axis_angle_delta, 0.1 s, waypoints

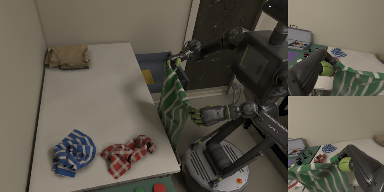R 476 -123 1071, 37 70 -61, 93 -31 20, 0, tips 14 45 124, 22 51 126, 4 50 126, -13 47 122, -28 49 110. L 483 160 1074, 38 -69 -62, -92 -33 -21, 0, tips 14 -41 125, 22 -48 125, 5 -48 125, -13 -47 122, -28 -49 109. Base. Camera 910 745 1759, -24 -71 -66, -96 27 6

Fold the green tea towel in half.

right position: 1.9 -0.5 11.0; rotation: -0.79 0.61 0.08 0.2; gripper: 0.0; thumb: 0.8 4.3 -2.8; index: -0.5 -2.8 -1.5; middle: 0.2 -1.4 -0.8; ring: 0.0 0.0 0.0; little: 0.0 0.0 0.0
left position: 1.2 0.7 11.0; rotation: -0.43 0.77 0.47 0.9; thumb: 0.8 -4.5 -2.9; index: -0.4 2.6 -1.4; middle: 0.0 1.3 -0.8; ring: 0.0 0.0 0.0; little: 0.0 -0.1 0.0
base: 0.0 0.1 0.0
